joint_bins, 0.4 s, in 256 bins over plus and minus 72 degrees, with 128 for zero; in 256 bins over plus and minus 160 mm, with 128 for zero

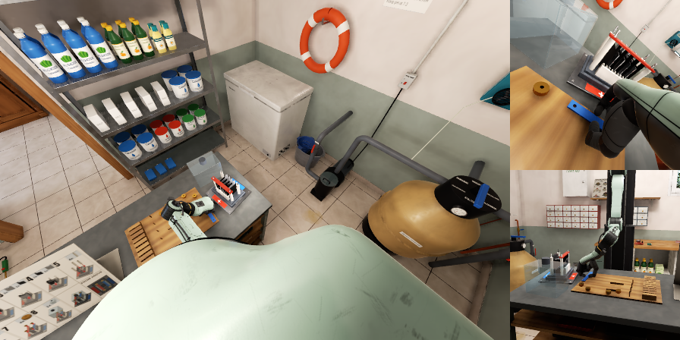R joints -3 11 77 -37 -92 96, 544 -97 10, 0 0 -100, -5 -100 0, 4, tips 22 39 129, 24 73 131, 8 53 79, -13 50 70. Torso joints 831. Base. Camera 84 -49 940, 43 -39 -82, -67 -74 0

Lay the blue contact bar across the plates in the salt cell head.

128 127 140 128 121 121 0 128 128 128 128 128 128 128 129 127 128 128 127 128 128 128 128
